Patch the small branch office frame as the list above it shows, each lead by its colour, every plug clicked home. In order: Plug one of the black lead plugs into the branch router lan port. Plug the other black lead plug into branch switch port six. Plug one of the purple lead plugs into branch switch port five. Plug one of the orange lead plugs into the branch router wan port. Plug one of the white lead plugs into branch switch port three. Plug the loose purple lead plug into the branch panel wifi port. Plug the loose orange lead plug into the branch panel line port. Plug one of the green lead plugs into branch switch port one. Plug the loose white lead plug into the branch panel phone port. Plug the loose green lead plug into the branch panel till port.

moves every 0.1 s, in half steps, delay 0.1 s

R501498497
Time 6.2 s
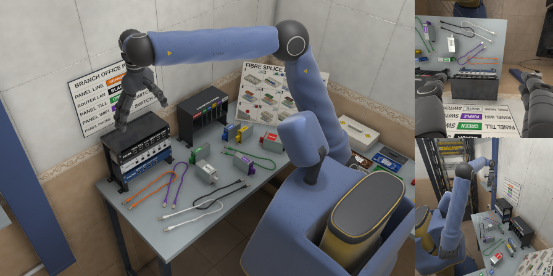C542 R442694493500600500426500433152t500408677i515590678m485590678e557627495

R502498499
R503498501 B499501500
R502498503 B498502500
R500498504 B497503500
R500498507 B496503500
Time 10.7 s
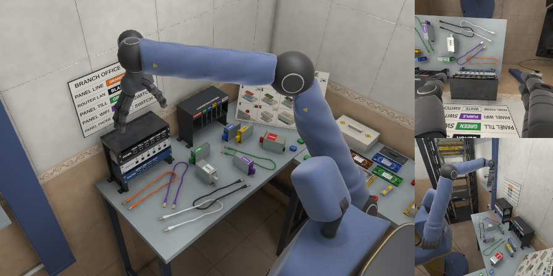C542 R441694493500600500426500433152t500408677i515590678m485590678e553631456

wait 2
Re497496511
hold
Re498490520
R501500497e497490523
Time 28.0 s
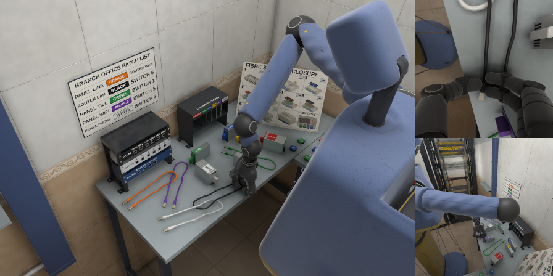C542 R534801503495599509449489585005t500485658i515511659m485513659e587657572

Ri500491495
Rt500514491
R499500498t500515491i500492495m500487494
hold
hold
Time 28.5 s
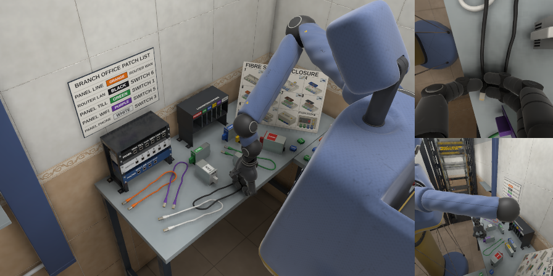C542 R534801503495599509449489585003t500486658i515509658m485514659e586657572

hold
R499482498497500499500
R499462498492500498500
R493438495490502494500
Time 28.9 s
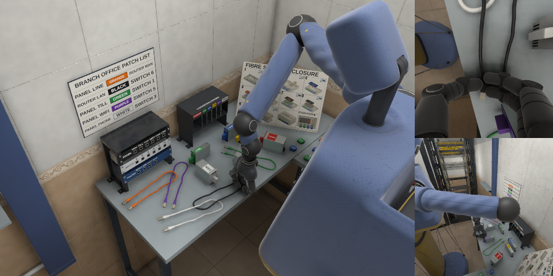C542 R534799503495600508449491586003t500486659i515508658m485514660e587656572

R484422488490504494500
R466408480493506495500e494430497
R454404471494508497500e475428489
R445404465496510498500e461426483
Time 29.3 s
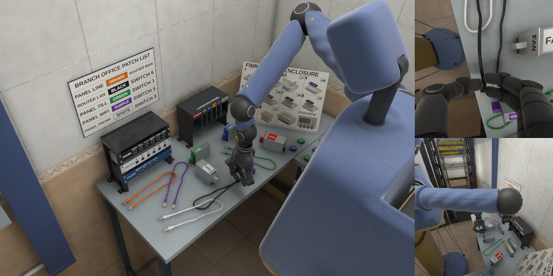C542 R530783500498600501452498588002t500487659i515508658m485514660e589645573

R441406462499512498500
R439408461499514498500
R436410461499516498500
R432414458500522500500
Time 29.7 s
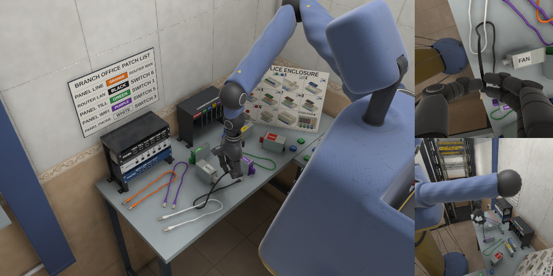C542 R518763493499600500460500592002t500487659i515508658m485514660e578630568

R430420455500526500500e445444465
R426426450499534498500e441450462
R420430449499538498500i500492495m500485493e441458462
R417434448500542500500e441466462
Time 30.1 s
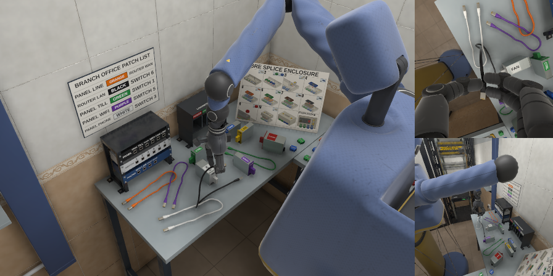C542 R503747484500600500481500598003t500487659i515509658m485514660e565617560

R417436448500542500500e442468459
R420436449500542500500e447468459
R420434449500542500500e447470456
R419434447500544500500e446472455
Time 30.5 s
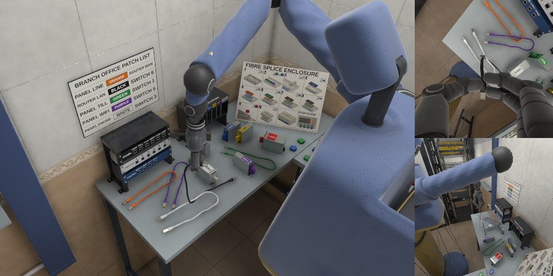C542 R485733474500600500512500599002t500486659i515508658m485514660e552609551

R422434448500544500500
R435424452501548502500e467444450
R456416456501552502500e486420448
R487406466501554502500e512426468
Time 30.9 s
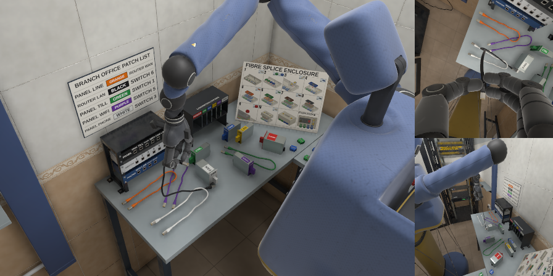C542 R471719464500600500544500590002t500486659i515508658m485514660e541601540

R518402476500554500500e530448492
R541398488500554500500e549456509
R551398492499554498500e559454515
R556400493499552498500e562454511
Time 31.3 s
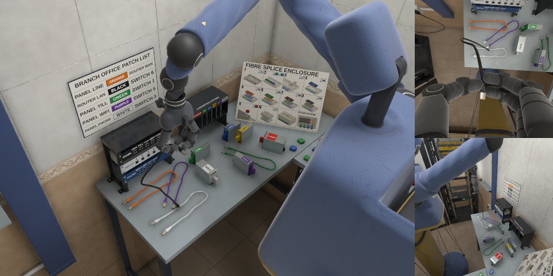C542 R475698459499600501576501565002t500486659i515508658m485514660e546587535

R552402491499550498500e561456509
R550408490499548498500e557460507
R545416490501544497500e554458501
R539430492501538497500e559440487
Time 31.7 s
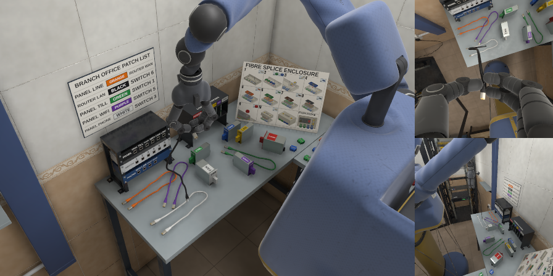C542 R486679458498600500594502534002t500486659i515508658m485514660e559576537

R533440493501532497500e566424471
R527450494499524498500e563428469
R520464495499518498500e546456483
R510480497499510498500
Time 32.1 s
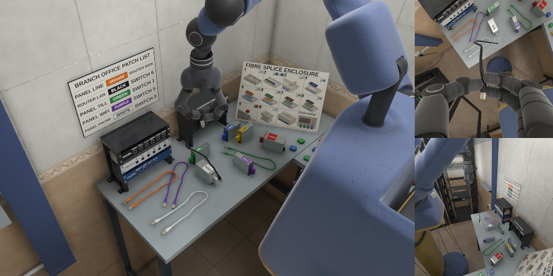C542 R493667457499600500599501513002t500486659i515508658m485514660e572562531

hold
hold
R500500496
hold
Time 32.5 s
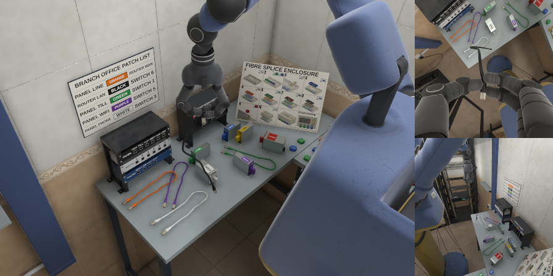C542 R494666458500600500599501510002t500486659i515508658m485514660e574560531

hold
R503498494
hold
R500498496
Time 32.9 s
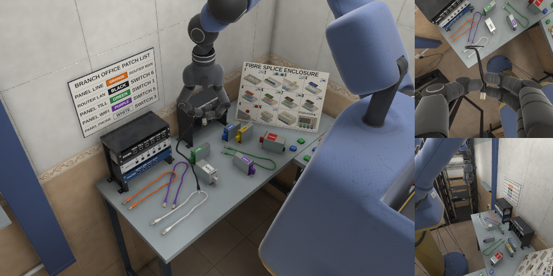C542 R494666457499600500599501510002t500486659i515508658m485514660e575560531

R500498496
hold
hold
hold
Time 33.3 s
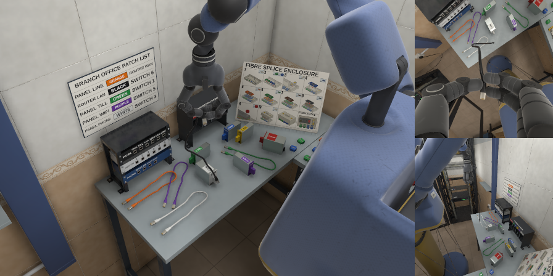C542 R494666457500600500599501510002t500486659i515508658m485514660e575560531

hold
hold
hold
hold
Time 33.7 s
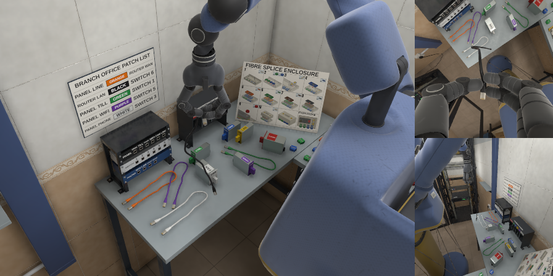C542 R494666457499600500599501510002t500486659i515508658m485514660e575560531

hold
hold
hold
hold
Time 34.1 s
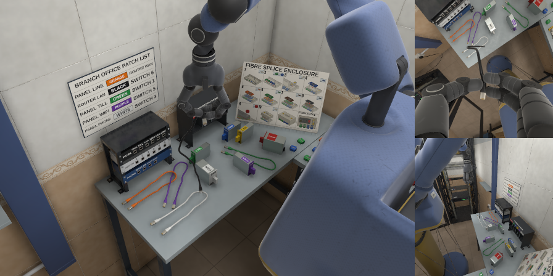C542 R494666457499600500599501510002t500486659i515508658m485514660e575560531

hold
hold
hold
hold
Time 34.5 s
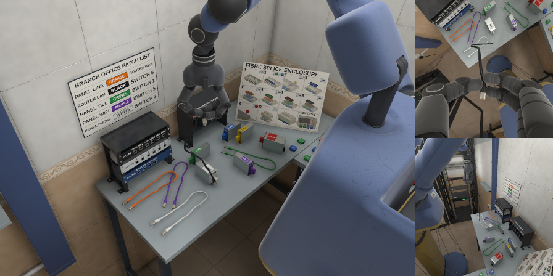C542 R494666457499600500599501510002t500486659i515508658m485514660e575560531

hold
hold
hold
hold
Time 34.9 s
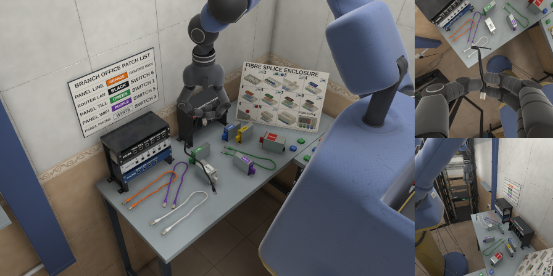C542 R494666457499600500599501510002t500486659i515508658m485514660e575560531

hold
hold
hold
hold
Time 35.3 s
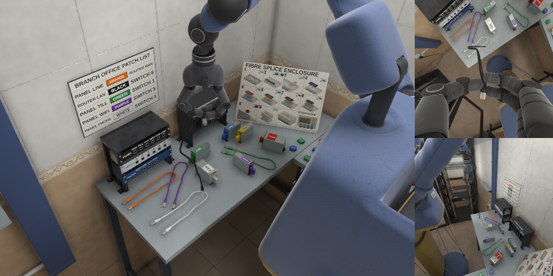C542 R494666457499600500599501510002t500486659i515508658m485514660e575560531

hold
hold
hold
hold
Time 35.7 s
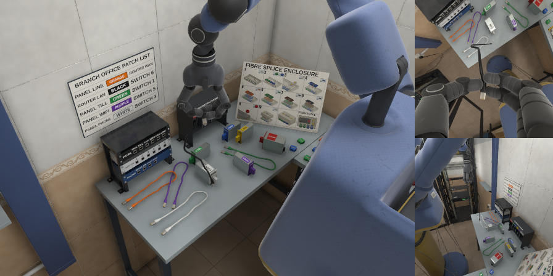C542 R494666457499600500599501510002t500486659i515508658m485514660e575560531

hold
hold
hold
hold
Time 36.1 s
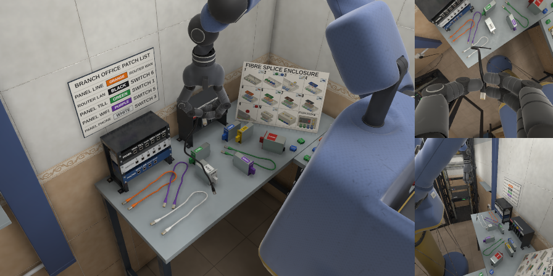C542 R494666457499600500599501510002t500486659i515508658m485514660e575560531

hold
hold
hold
hold
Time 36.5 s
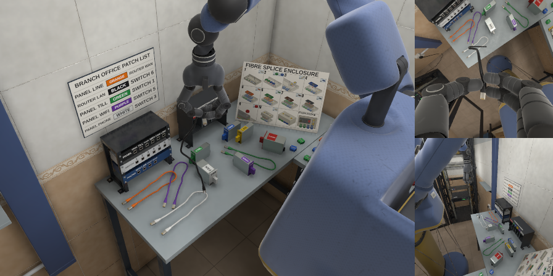C542 R494666457499600500599501510002t500486659i515508658m485514660e575560531

hold
hold
hold
hold
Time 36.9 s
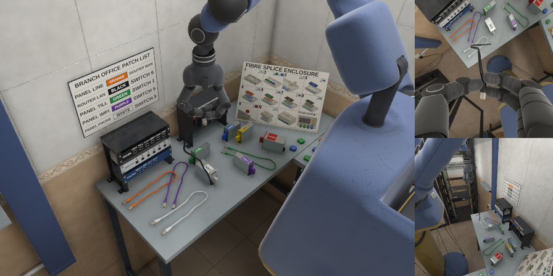C542 R494666457499600500599501510002t500486659i515508658m485514660e575560531

hold
hold
hold
hold
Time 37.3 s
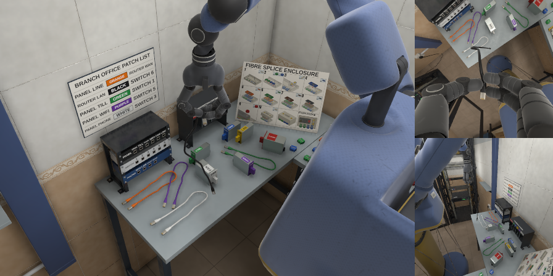C542 R494666457499600500599501510002t500486659i515508658m485514660e575560531

hold
hold
hold
hold
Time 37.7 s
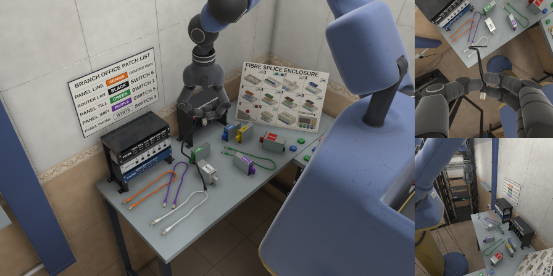C542 R494666457499600500599501510002t500486659i515508658m485514660e575560531

hold
hold
hold
hold
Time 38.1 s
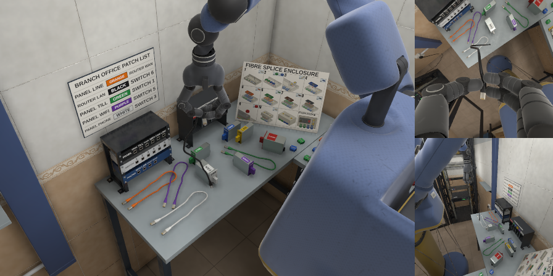C542 R494666457499600500599501510002t500486659i515508658m485514660e575560531

hold
hold
hold
hold
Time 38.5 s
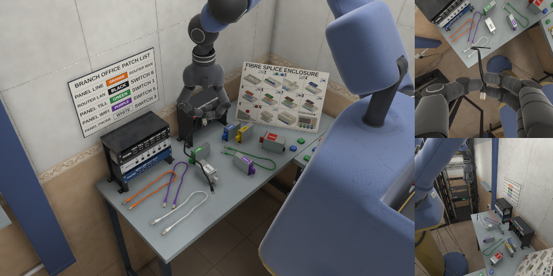C542 R494666457499600500599501510002t500486659i515508658m485514660e575560531

hold
hold
hold
hold
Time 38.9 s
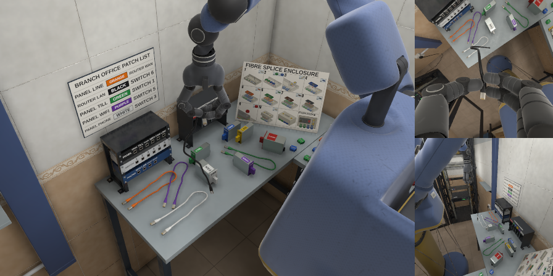C542 R494666457499600500599501510002t500486659i515508658m485514660e575560531

hold
hold
hold
hold
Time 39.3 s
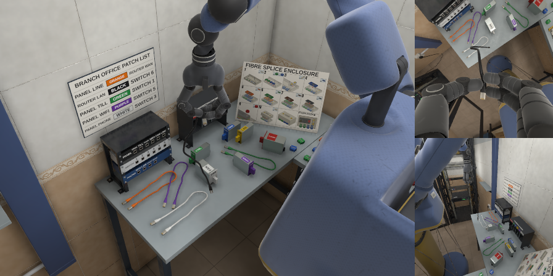C542 R494666457499600500599501510002t500486659i515508658m485514660e575560531

hold
hold
hold
hold
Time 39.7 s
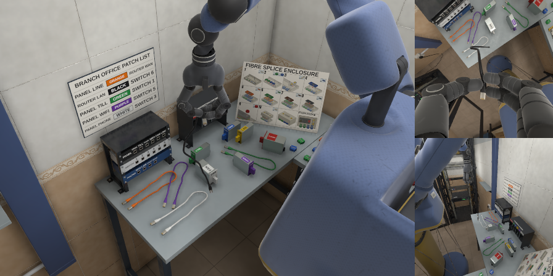C542 R494666457499600500599501510002t500486659i515508658m485514660e575560531

hold
R493500495500510500500
R484502496500520500500
R472504495502530499500
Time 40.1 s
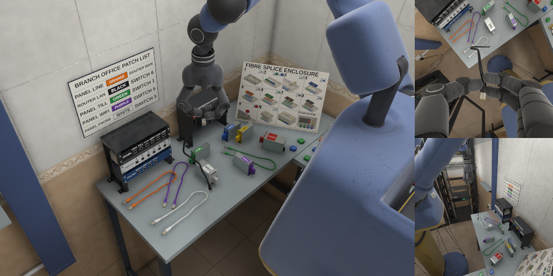C542 R493666457499600499600501506002t500486659i515508658m485514660e574560531

R467506494502538499500e473504490
R461508492502544499500e482486476
R459508493501550502500e484482472
R458506494501552502500e474498483
